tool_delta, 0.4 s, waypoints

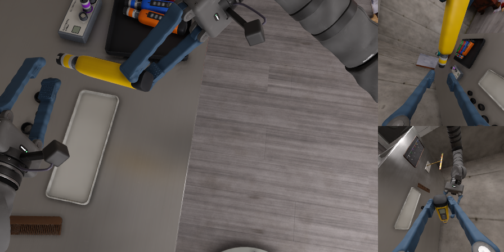R -71 476 254, -71 36 -60, -33 -93 -17, 34. L -239 517 271, 11 24 96, 20 94 -26, 34. Camera 798, 1 94 34, 100 -1 0

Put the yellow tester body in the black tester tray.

R449412473538497464466 L508565406450488500500
